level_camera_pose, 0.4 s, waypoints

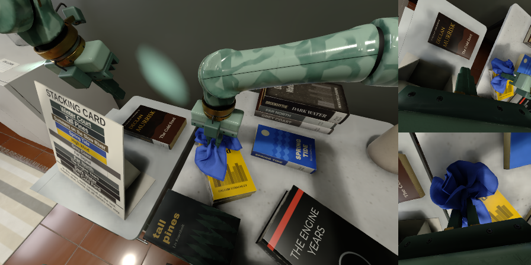R 41 371 260, 1 100 -1, 93 -1 -37, 11. L -193 247 315, 24 93 26, 96 -20 -19, 0. Base. Head 9 52. Camera 1191, 0 78 62, 100 0 0
R510593315501600499593499463011 L452562329524593526596480481000 B500500500 E500500

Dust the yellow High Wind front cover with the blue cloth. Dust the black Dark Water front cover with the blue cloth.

R522593317500600500593500464006 L452562329525593526596480481000
